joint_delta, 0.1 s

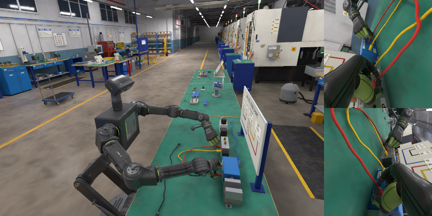R joints 76 40 -74 68 116 -50 -89, 646 -167 36, 53 16 -84, -3 98 17, 0, tips 21 36 105, 19 52 107, 6 45 63, -10 42 56, -22 42 51. L joints 72 33 -68 72 99 -46 -73, 646 93 37, 54 -14 -83, 0 99 -17, 0, tips 18 -37 106, 19 -53 109, 7 -45 63, -10 -43 55, -22 -42 51. Torso joints 340. Base. Camera 592 -1008 743, -25 90 -36, 97 25 -5

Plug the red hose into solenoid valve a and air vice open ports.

R502489502479500499494500t499519489i505481487m500500500r500500500l500500500 L500497501492502500494500t503478485i505521483m500500500r500501500l500500500 B500500500
